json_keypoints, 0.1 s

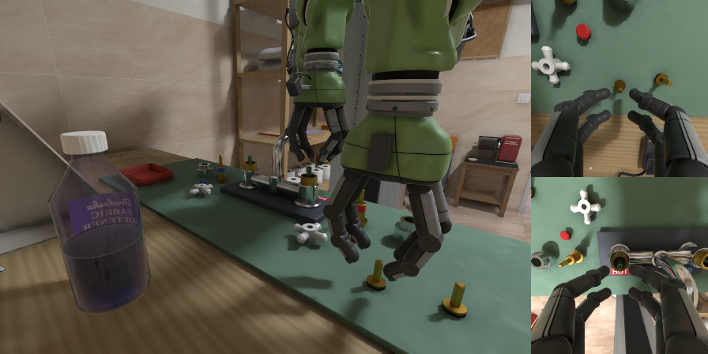R 472 85 121, 0 0 -100, -1 -100 0, 26, tips 18 -21 147, 18 21 147, -18 21 146, -18 -21 146. L 641 264 64, 0 0 -100, 1 100 0, 26, tips 19 21 146, 18 -21 147, -18 -21 146, -18 21 147. Base. Camera 911 328 228, -73 -62 -30, -65 76 0
{"right": {"points": [472.2, 85.4, 241.2, 472.5, 108.4, 121.2, 471.9, 62.4, 121.2], "thumb": [18.4, -20.9, 146.7], "index": [18.4, 21.1, 146.9], "middle": [-18.4, 20.9, 146.5], "ring": [-18.4, -20.7, 146.4]}, "left": {"points": [641.7, 264.0, 184.4, 641.6, 286.4, 64.3, 641.1, 240.7, 64.5], "thumb": [18.8, 20.7, 146.4], "index": [18.4, -21.0, 146.8], "middle": [-18.4, -20.9, 146.5], "ring": [-18.4, 20.7, 146.5]}, "base": [0.0, 0.0, 0.000]}

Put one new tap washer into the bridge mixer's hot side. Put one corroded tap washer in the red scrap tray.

{"right": {"points": [471.2, 83.7, 241.3, 471.5, 106.9, 121.4, 470.9, 60.8, 121.3], "index": [18.4, 21.2, 146.8], "middle": [-18.4, 21.0, 146.4], "ring": [-18.4, -20.1, 146.2]}, "left": {"points": [640.5, 263.3, 185.4, 640.4, 285.7, 65.3, 639.8, 240.0, 65.5], "thumb": [18.8, 20.6, 147.2], "index": [18.4, -21.2, 147.0], "middle": [-18.4, -20.5, 146.5], "ring": [-18.4, 20.9, 146.5]}, "base": [0.0, -0.1, 0.000]}
